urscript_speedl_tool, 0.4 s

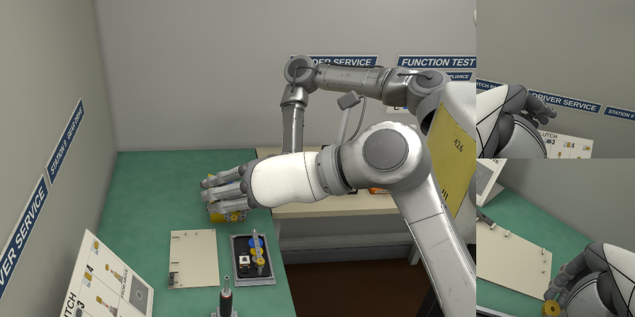R 22 877 952, -4 100 2, -98 -5 17, 16, tips 16 34 134, 26 65 136, 6 66 135, -11 47 60. L 26 381 496, -32 67 67, 91 3 41, 104, tips 9 10 133, 25 -112 135, 7 -113 135, -11 -113 131. Camera 1776, 2 56 83, 100 -4 0

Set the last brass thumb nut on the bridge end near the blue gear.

speedl(in_tool([0.020, -0.138, 0.006, -0.02, 0.03, -0.52]), a=5) # right
rq_move(253) # right
set_thumb([0.000, 0.003, -0.002]) # right
set_index([0.001, -0.003, 0.000]) # right
set_middle([0.000, 0.000, 0.000]) # right
set_ring([0.000, 0.000, 0.000]) # right
speedl(in_tool([0.001, 0.000, 0.000, 0.00, 0.00, 0.00]), a=5) # left
rq_move(0) # left
set_thumb([0.000, 0.000, 0.000]) # left
set_index([0.000, 0.000, 0.000]) # left
set_middle([0.000, 0.000, 0.000]) # left
set_ring([0.000, 0.000, 0.000]) # left
